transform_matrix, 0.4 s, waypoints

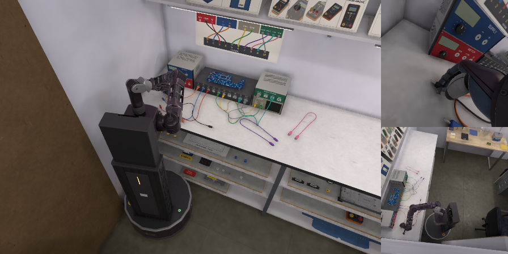R 568 23 814, 21 5 -98, 72 -68 12, 7, tips 13 28 104, 18 48 106, 4 47 105, -11 42 102, -24 43 92. Base. Camera -845 -472 2125, 64 14 -76, 19 -98 -3
matrix: 0.662 0.721 0.205 0.568 0.730 -0.682 0.046 0.023 0.173 0.119 -0.978 0.814; gripper: 0.007; thumb: 0.013 0.028 0.104; index: 0.018 0.048 0.106; middle: 0.004 0.047 0.105; ring: -0.011 0.042 0.102; little: -0.024 0.043 0.092
base: 0.000 0.000 0.000

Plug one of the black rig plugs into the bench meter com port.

matrix: 0.676 0.710 0.197 0.569 0.717 -0.695 0.047 0.019 0.170 0.110 -0.979 0.833; gripper: 0.000; thumb: 0.016 0.054 0.093; index: 0.017 0.032 0.099; middle: 0.004 0.039 0.101; ring: -0.011 0.041 0.102; little: -0.024 0.042 0.092
